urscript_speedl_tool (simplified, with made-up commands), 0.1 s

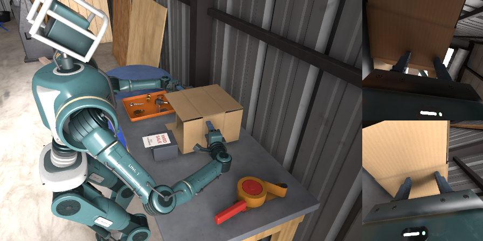R 112 700 953, -18 0 98, 1 -100 0, 60. L 11 696 1229, 52 1 -85, 0 -100 -1, 60. Base. Camera 1609, 0 56 83, 100 1 0

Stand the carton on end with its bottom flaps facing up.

right: speedl(in_tool([0.000, 0.101, 0.002, 0.00, 0.00, 0.00]), a=5)
right: rq_move(117)
left: speedl(in_tool([0.003, 0.102, 0.002, 0.02, -0.03, -0.08]), a=5)
left: rq_move(116)
set_base([0.000, 0.000, 0.00])
